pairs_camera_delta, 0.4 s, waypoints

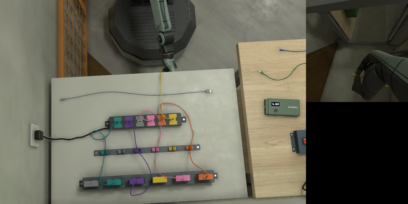R 63 -80 1776, -47 75 47, 81 58 -12, 0, tips 22 47 128, 25 65 130, 8 54 76, -13 51 68. Base. Camera 2269, 0 -20 -98

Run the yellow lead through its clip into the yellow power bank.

position x=+32 y=-39 z=-29 rotation rx=+7.7 ry=+12.7 rz=+19.3 thumb thumb_x=+2 thumb_y=+8 thumb_z=-4 index index_x=+1 index_y=-7 index_z=-4 middle middle_x=+0 middle_y=+0 middle_z=+0 ring ring_x=+0 ring_y=+0 ring_z=+1 | base forward=+0 left=+0 turn_left=+0.0
